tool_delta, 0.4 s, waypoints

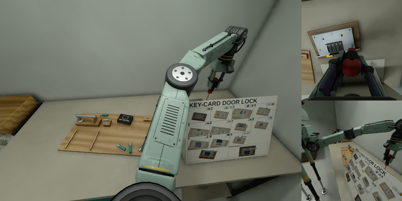R 352 370 551, 0 100 0, 100 0 0, 30. Base. Camera 1355, 0 66 75, 100 0 0

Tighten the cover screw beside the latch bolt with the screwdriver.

R502498502500500614491 B500500500
